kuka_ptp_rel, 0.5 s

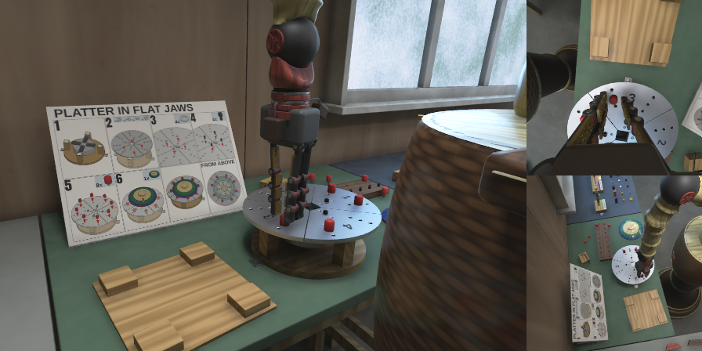R joints -16 35 15 127 0 3 -94, 410 108 947, -1 0 -100, 94 34 -1, 28. Torso joints 412. Camera -98 412 1202, 85 -43 -32, -44 -90 3

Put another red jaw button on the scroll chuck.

PTP_REL {A1 10.59, A2 2.63, A3 -3.17, A4 -7.67, A5 1.13, A6 8.09, A7 -6.01}
